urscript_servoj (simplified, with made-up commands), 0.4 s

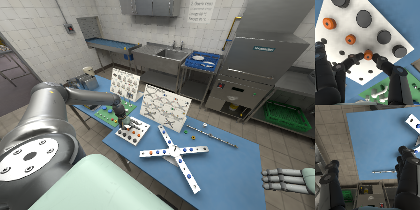R joints 139 62 -133 131 -78 17 62, 398 -322 335, 0 0 -100, 0 100 0, 126, tips 0 -75 145, 23 74 147, 0 74 147, -23 74 147. L joints 81 74 -118 90 -49 0 52, 432 501 52, 5 -7 -100, -58 81 -8, 16, tips 0 19 144, 23 -92 138, 0 -15 146, -23 -91 138. Torso joints 913. Base. Head 30 43. Camera 127 43 785, 63 37 -69, 50 -86 0
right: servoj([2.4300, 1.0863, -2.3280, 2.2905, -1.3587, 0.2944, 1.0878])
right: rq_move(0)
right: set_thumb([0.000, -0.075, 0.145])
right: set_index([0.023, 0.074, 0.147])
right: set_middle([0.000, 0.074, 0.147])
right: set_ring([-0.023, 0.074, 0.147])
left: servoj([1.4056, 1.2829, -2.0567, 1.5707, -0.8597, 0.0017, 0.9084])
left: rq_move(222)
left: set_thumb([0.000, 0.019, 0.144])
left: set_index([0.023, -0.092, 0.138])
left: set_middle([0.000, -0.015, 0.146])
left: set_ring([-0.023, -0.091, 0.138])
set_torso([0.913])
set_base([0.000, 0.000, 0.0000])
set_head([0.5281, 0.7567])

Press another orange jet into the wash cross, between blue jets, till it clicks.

right: servoj([2.4309, 1.0849, -2.3273, 2.2872, -1.3597, 0.2974, 1.0857])
left: servoj([1.4749, 1.2559, -2.0031, 1.7172, -0.9810, -0.0635, 1.0612])
left: rq_move(251)
left: set_thumb([0.000, 0.011, 0.142])
left: set_index([0.023, -0.085, 0.142])
left: set_middle([0.000, -0.001, 0.141])
left: set_ring([-0.023, -0.090, 0.139])
set_torso([0.912])
set_base([0.000, 0.000, 0.0004])
